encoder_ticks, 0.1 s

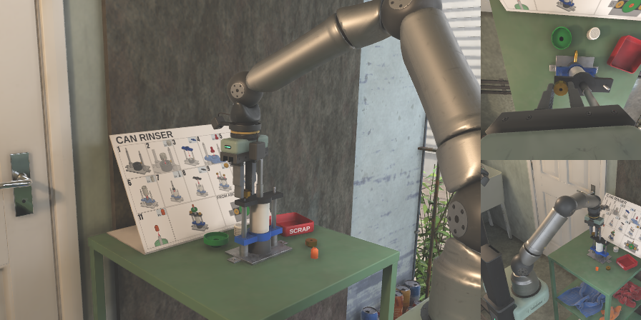R joints 36 35 46 96 -29 61 -168, 570 -27 158, 0 0 -100, 13 -99 0, 27. Torso joints 534. Camera -201 701 450, 72 -67 -20, -68 -73 1
2452,2450,2570,3143,1723,2739,136,27,534

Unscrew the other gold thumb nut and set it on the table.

2452,2450,2569,3144,1721,2737,136,0,533
